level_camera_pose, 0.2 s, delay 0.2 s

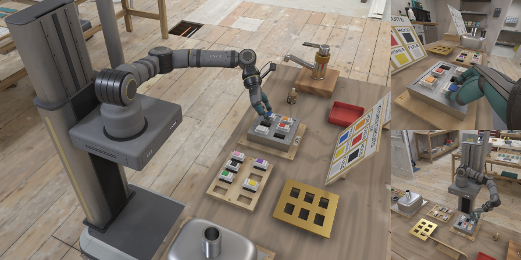R 230 731 901, 56 77 -31, -46 -3 -89, 7, tips 16 26 104, 14 53 105, 6 37 52. Base. Camera 787, -3 66 75, 100 4 0
R558683475556577469454497411007t500500500i500500500m500500500 B500500500

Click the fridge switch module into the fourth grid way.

R558682476555578470454498411000t502530485i506469483
